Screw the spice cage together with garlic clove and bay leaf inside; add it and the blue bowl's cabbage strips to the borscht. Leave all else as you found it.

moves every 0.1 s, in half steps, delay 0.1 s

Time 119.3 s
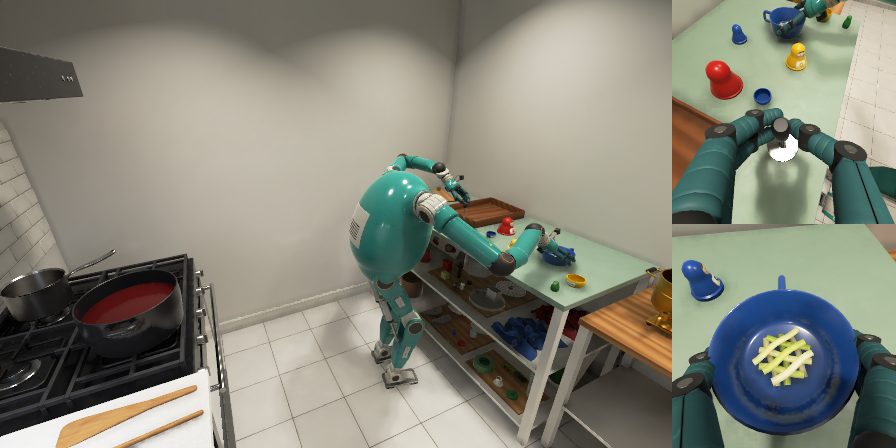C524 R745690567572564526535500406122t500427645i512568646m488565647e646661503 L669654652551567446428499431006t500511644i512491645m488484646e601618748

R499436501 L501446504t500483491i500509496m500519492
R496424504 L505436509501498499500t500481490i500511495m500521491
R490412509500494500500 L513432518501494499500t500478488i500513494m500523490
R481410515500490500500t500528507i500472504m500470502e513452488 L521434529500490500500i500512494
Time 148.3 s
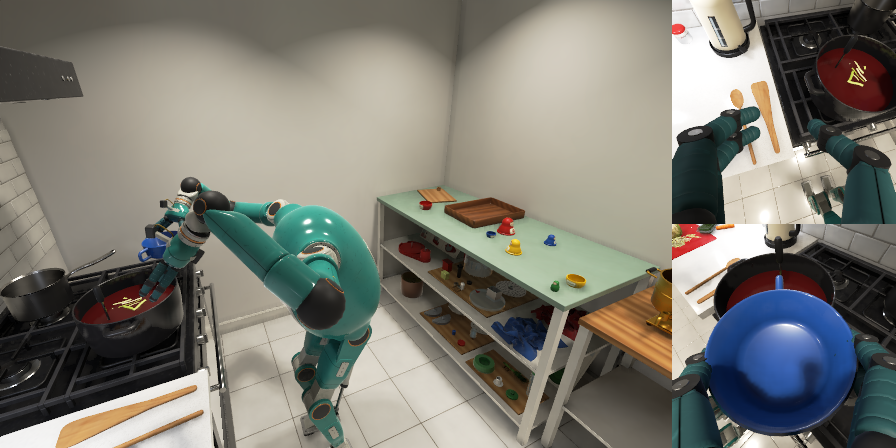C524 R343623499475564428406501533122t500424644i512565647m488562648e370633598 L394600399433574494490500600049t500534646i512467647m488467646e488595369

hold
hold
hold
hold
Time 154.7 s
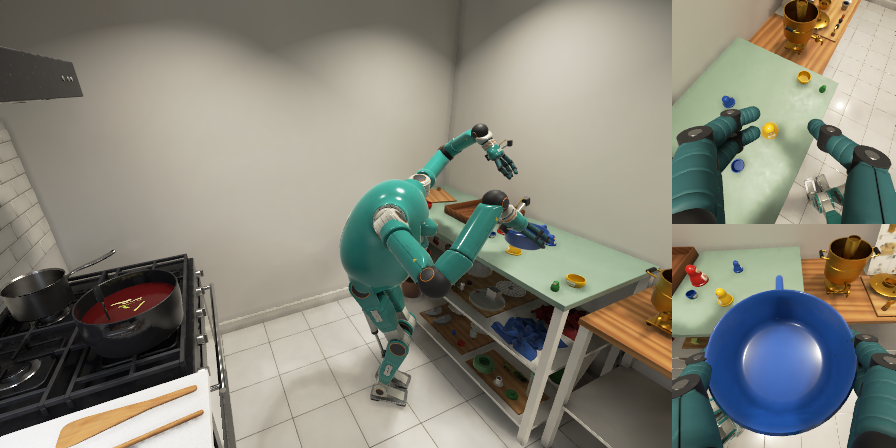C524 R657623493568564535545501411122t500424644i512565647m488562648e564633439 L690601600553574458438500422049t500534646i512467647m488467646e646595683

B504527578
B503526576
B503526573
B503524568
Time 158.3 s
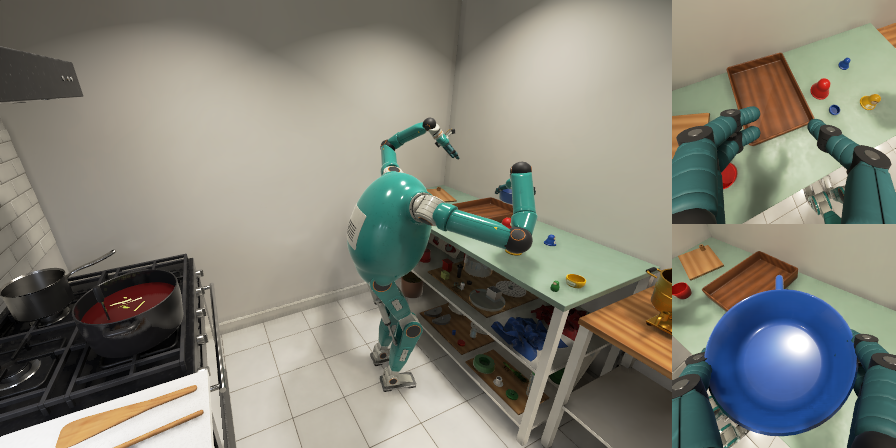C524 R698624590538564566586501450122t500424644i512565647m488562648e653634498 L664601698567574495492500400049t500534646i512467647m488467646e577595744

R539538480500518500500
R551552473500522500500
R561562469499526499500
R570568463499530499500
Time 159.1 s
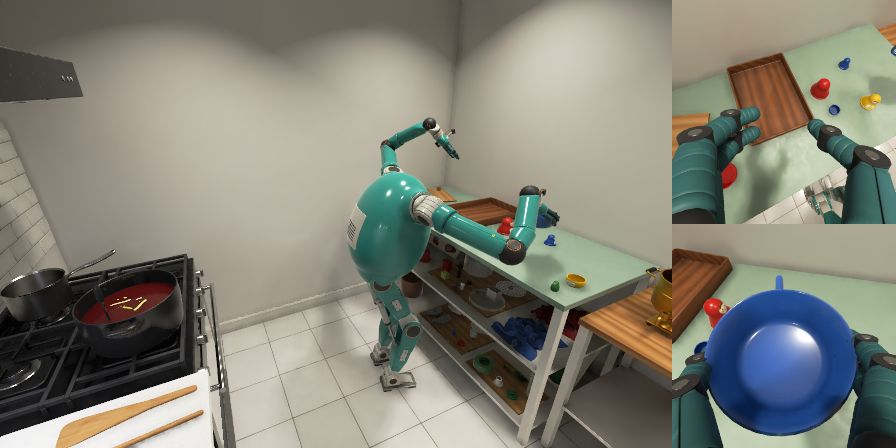C524 R724650577560565547561500421122t500424644i512565647m488562648e648644495 L665601698567574495492500400049t500534646i512467647m488467646e577595744

R570572463500532500500
R561570469499528499500
R553570474499524499500
R540568481500518500500
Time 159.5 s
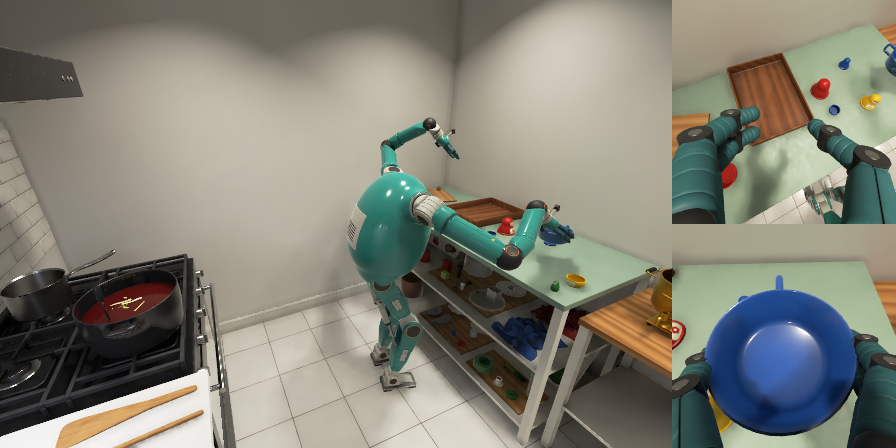C524 R739665569569565533543500410122t500424644i512565647m488562648e649652499 L665601698567574495492500400049t500534646i512467647m488467646e577595744

R527566485500514500500
R514564492
R507558496e489524503
R501548499501502499500e490518501
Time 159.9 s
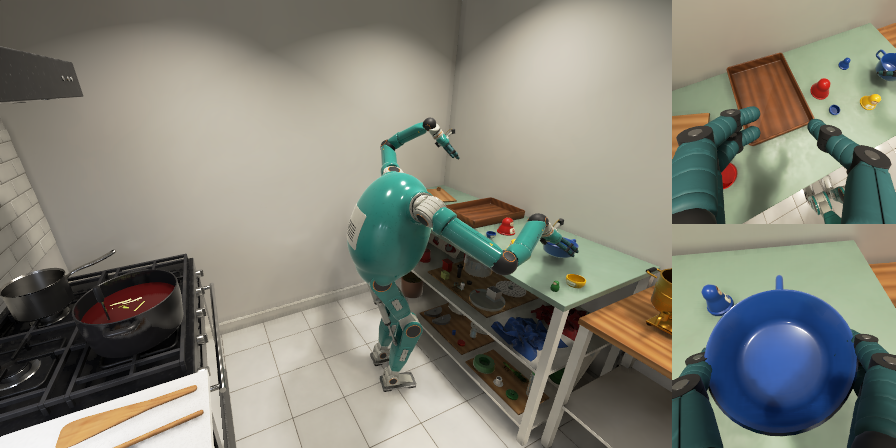C524 R745682566571565527536500407122t500424644i512565647m488562648e647660503 L665601698567574495492500400049t500534646i512467647m488467646e577595744

R500538500
R499526501
R499516501
hold
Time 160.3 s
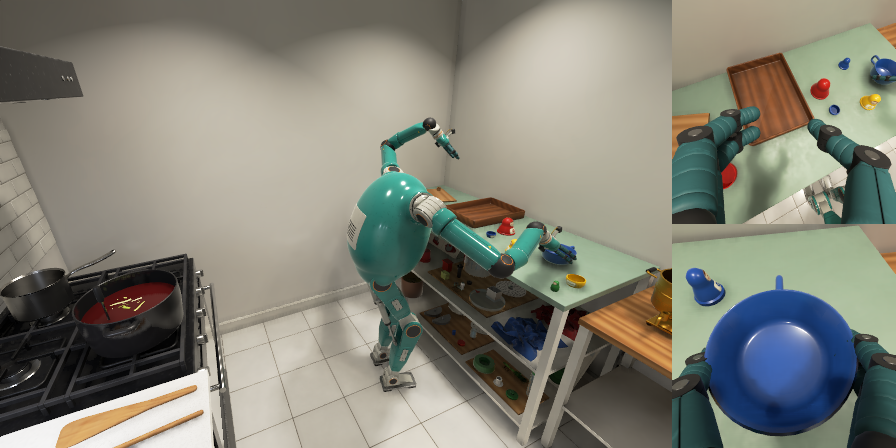C524 R745688566572564527535501406122t500424644i512565647m488562648e646663503 L665600698567574495492500400049t500534646i512467647m488467646e577595744

hold
hold
hold
hold
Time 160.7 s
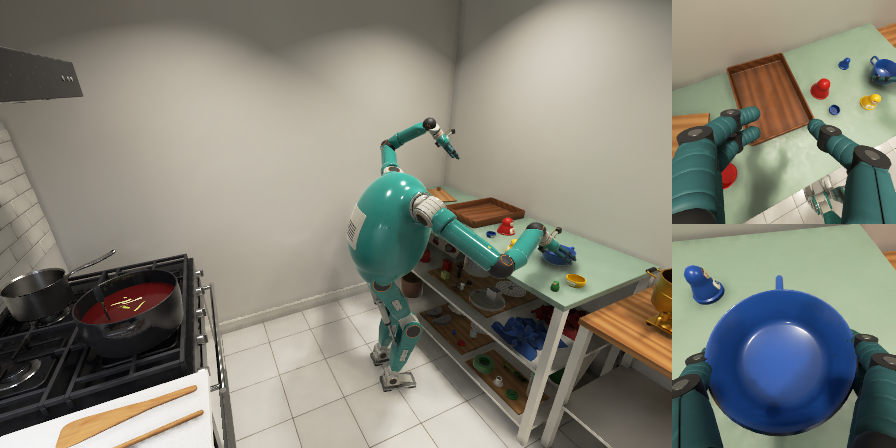C524 R745688566572564527535500406122t500424644i512565647m488562648e646663503 L665601698567574495492500400049t500534646i512467647m488467646e577595744

hold
R499500499
R499504499
R500508500
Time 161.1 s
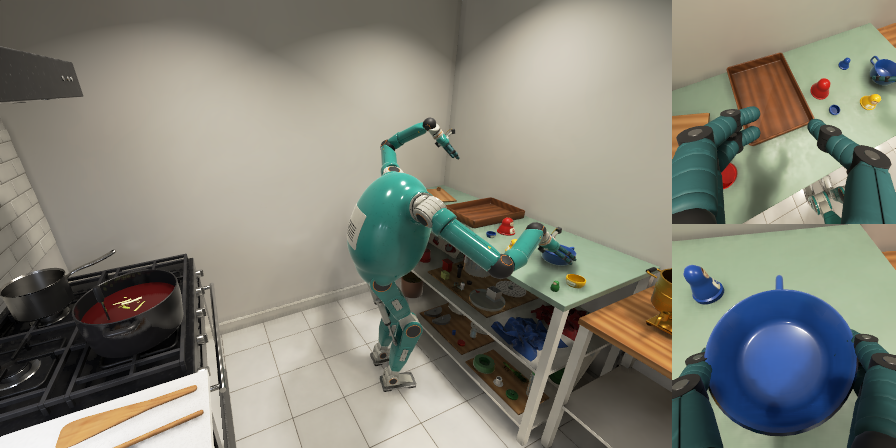C524 R745689566572564527535500406122t500424644i512565647m488562648e646663503 L665601698567574495492500400049t500534646i512467647m488467646e577595744

R500510500
R499510499
R499510499499500499500
R500498500500500500500
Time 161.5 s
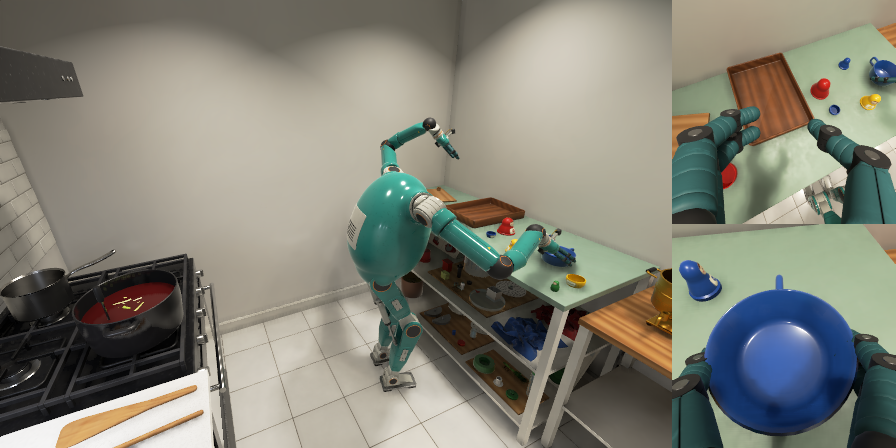C524 R745690566572564527535500406122t500424644i512565647m488562648e645664503 L664600698567574495492500400049t500534646i512467647m488467646e577595744

hold
hold
hold
hold
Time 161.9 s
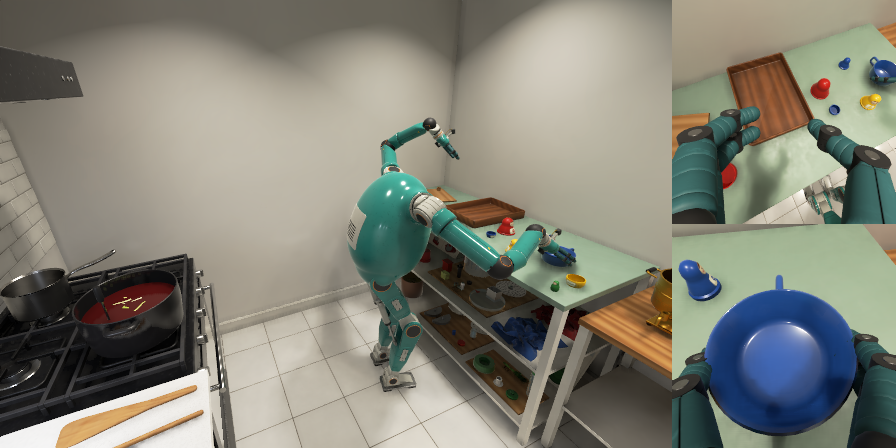C524 R745690566572564527535500406122t500424644i512565647m488562648e645664503 L665601698567574495492500400049t500534646i512467647m488467646e577595744

hold
hold
hold
Rt500517506i500479504m500478503
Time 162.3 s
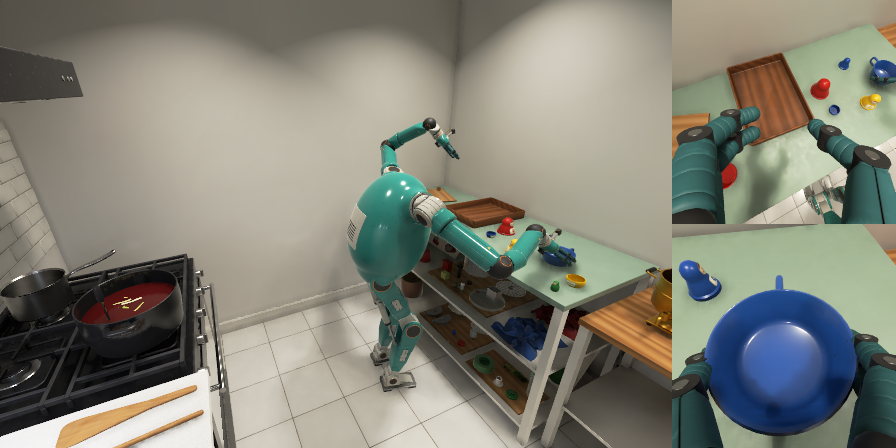C524 R745690566572564527535500406122t500424644i512565647m488562648e645664503 L665601698567574495492500400049t500534646i512467647m488467646e577595744

Rt500505502i500494502m500494501
R500496500t500499500i500501500m500501500
R500494500t500498500i500502500m500502500
R497488500t500498500i500502500m500503500
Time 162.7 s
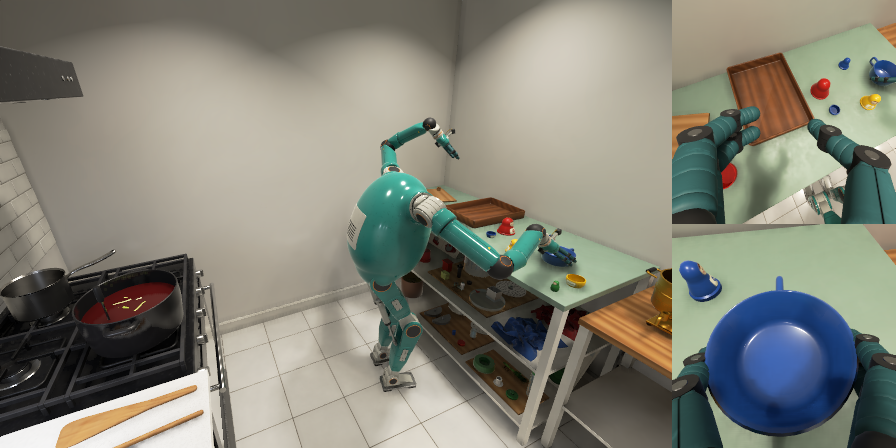C524 R745690566572564527535500406126t500421642i512568646m488565647e645664503 L665601698567574495492500400049t500534646i512467647m488467646e577595744

R494480497t500498500i500504501m500504501
R492466497499500501500t500491495i500514495m500516495
R489450497t500490494i500516493m500519492
R487432496499500504500t500494496m500515492
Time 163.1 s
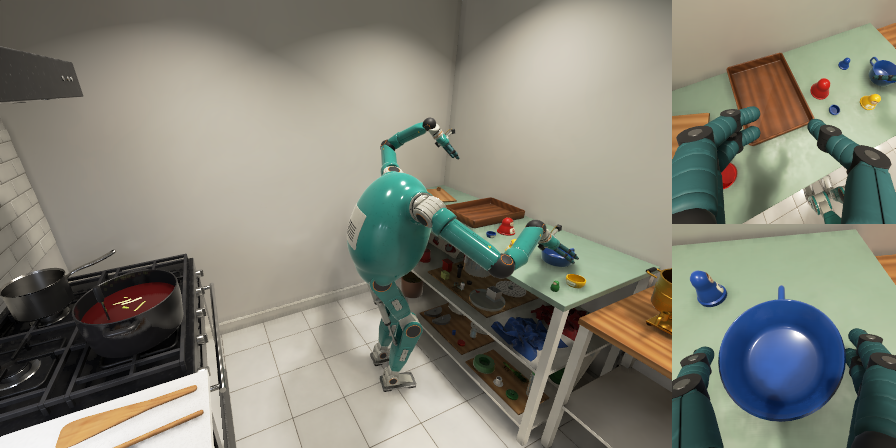C524 R743684566572564527535500406126t500416640i512577645m488575646e645662502 L664600698567574495492500400049t500534646i512467647m488467646e577595744

R487418496497500506500t500499499i500506496
R489412497497498508500e526446495
R490418498496498510500m500501499e527444499
R496438499497500508500
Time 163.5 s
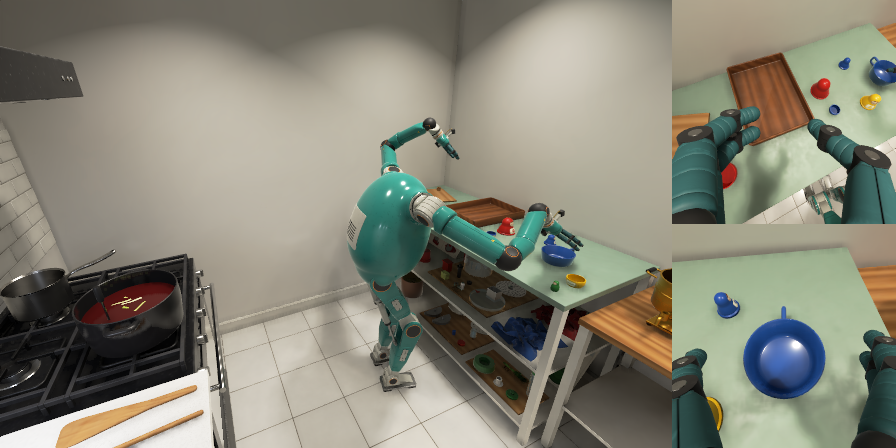C524 R741666565569568525535500406126t500412638i512585640m488586639e649653500 L664601698567574495492500400049t500534646i512467647m488467646e577595744

R497460500
R499482499500500503500
hold
hold
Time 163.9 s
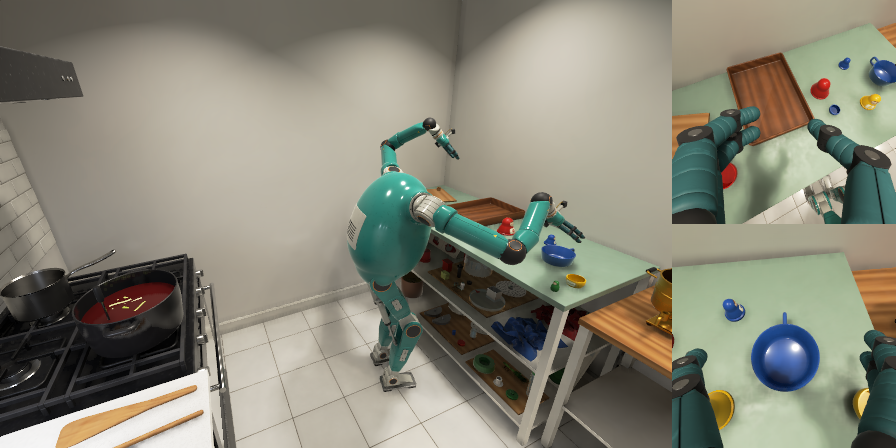C524 R740659564566571525535500406126t500413638i512586639m488586639e652647501 L665601698567574495492500400049t500534646i512467647m488467646e577595744

hold
hold
hold
hold
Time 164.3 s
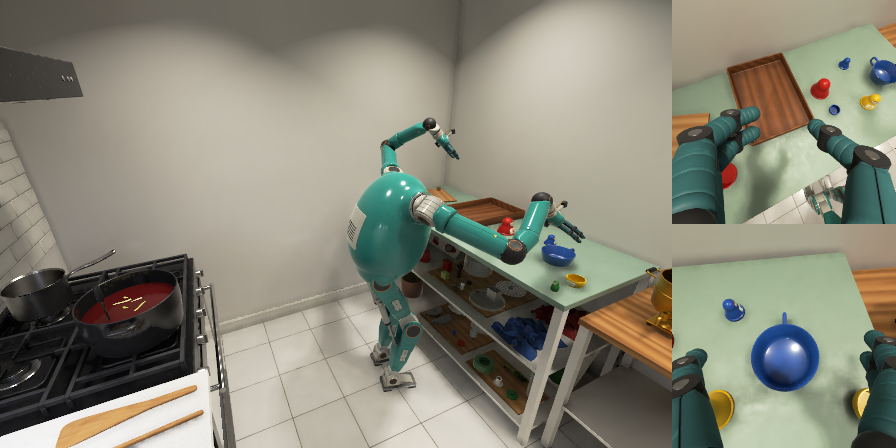C524 R740659564566571525535500406126t500413638i512586639m488586639e652647501 L664601698567574495492500400049t500534646i512467647m488467646e577595744

hold
hold
hold
hold
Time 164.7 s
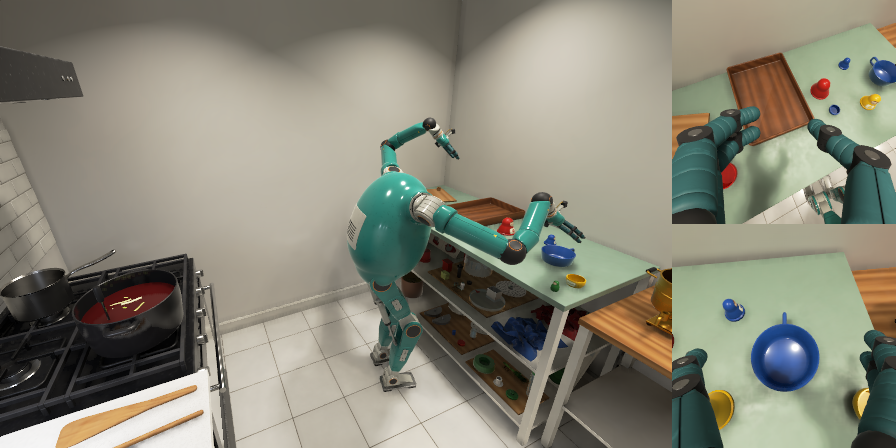C524 R740659564566571525535500406126t500413638i512586639m488586639e652647501 L664601698567574495492500400049t500534646i512467647m488467646e577595744

hold
hold
hold
hold
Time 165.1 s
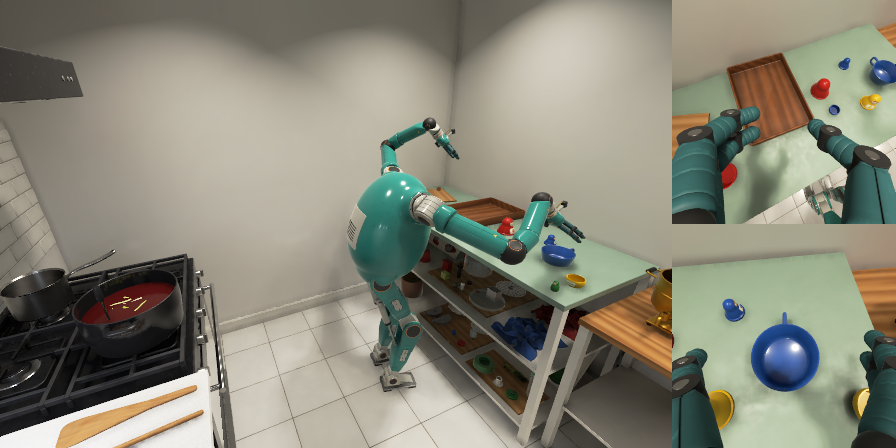C524 R740659564566571525535500406126t500413638i512586639m488586639e652647501 L664601698567574495492500400049t500534646i512467647m488467646e577595744

hold
hold
hold
hold
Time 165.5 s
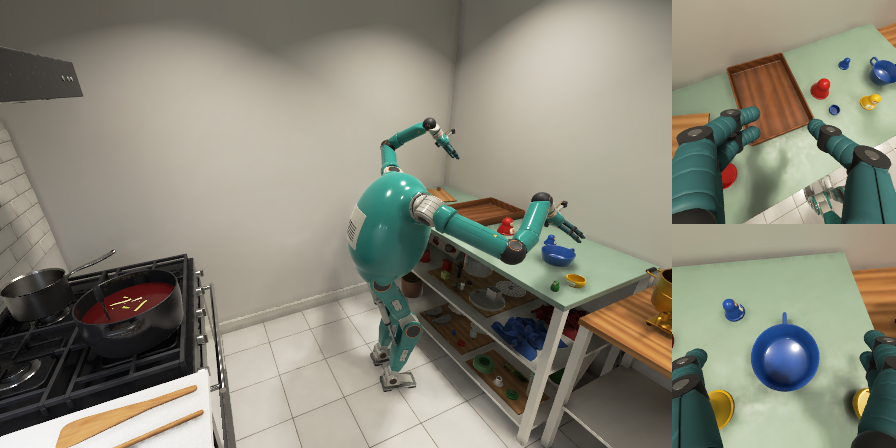C524 R740659564566571525535500406126t500413638i512586639m488586639e652647501 L664601698567574495492500400049t500534646i512467647m488467646e577595744

done
